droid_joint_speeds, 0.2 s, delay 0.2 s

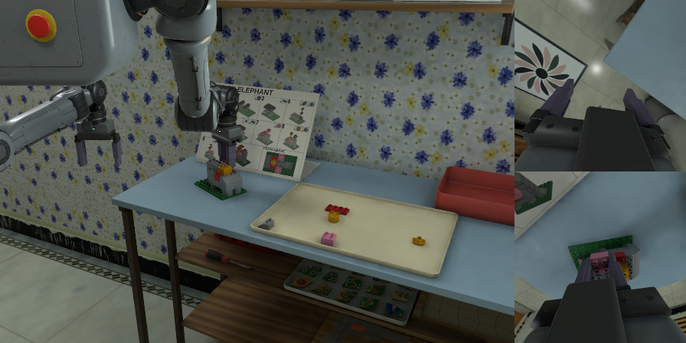R joints 30 -5 -3 57 34 -86 18, 583 -229 83, 0 0 -100, -73 -69 0, 30. L joints 5 -2 -17 97 0 -103 16, 447 125 131, 0 0 -100, 0 -100 0, 94. Torso joints 561. Base. Camera -807 -444 626, 92 8 -38, 8 -100 -1

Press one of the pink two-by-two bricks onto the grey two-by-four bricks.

[0.04, 0.00, 0.01, -0.04, -0.01, 0.00, 0.00, 0.52, 0.00, 0.00, 0.00, 0.00, 0.00, 0.00, 0.00, 0.00, 0.000, 0.000, 0.000, 0.00]
